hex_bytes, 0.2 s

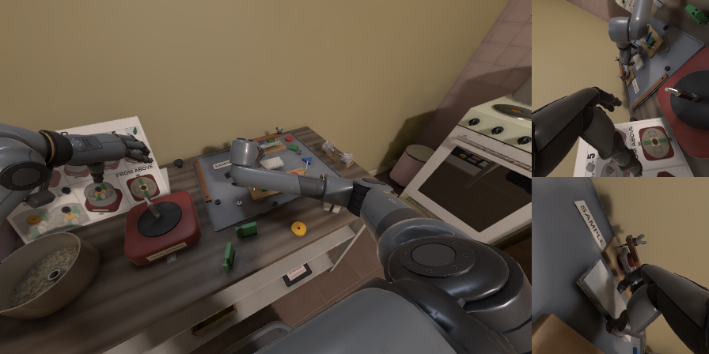R -19 472 555, 48 84 25, -34 -8 94, 31, tips 16 12 124, 26 75 125, 6 44 70, -13 40 62. L -371 312 353, -30 86 42, -73 8 -67, 96, tips 17 13 122, 29 -106 123, 6 -107 125, -18 -107 121. Base. Camera 508, 0 70 71, 100 0 0

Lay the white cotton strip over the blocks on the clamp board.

6FD7496F57F28037E8D468008008008008008008008017E97FF8017E3800800800800800800000800800800800800800800800800800800800800800800
